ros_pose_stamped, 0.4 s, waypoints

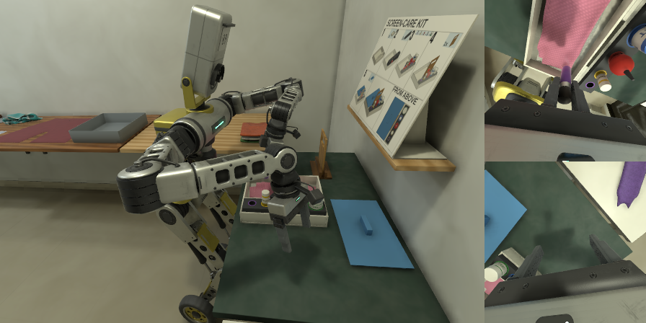R 454 -323 151, 24 -9 -97, -34 -94 0, 90. L 297 -24 159, -24 -10 -97, 42 -91 -1, 22. Base. Camera 499 -783 619, -32 81 -49, 94 33 -6
right_pose: {position: {x: 0.4539, y: -0.3227, z: 0.1513}, orientation: {x: 0.976, y: -0.174, z: 0.127, w: 0.023}}
right_gripper: {position: 0.0899}
left_pose: {position: {x: 0.2965, y: -0.0242, z: 0.1588}, orientation: {x: 0.969, y: 0.211, z: -0.128, w: 0.025}}
left_gripper: {position: 0.0219}
base: {forward: 0.0000, left: 0.0000, turn_left: 0.000}

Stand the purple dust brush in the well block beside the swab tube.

right_pose: {position: {x: 0.4540, y: -0.3227, z: 0.1512}, orientation: {x: 0.976, y: -0.174, z: 0.127, w: 0.022}}
left_pose: {position: {x: 0.2777, y: -0.1354, z: 0.1401}, orientation: {x: 0.964, y: 0.232, z: -0.127, w: 0.030}}
left_gripper: {position: 0.0000}
base: {forward: 0.0000, left: -0.0001, turn_left: 0.000}
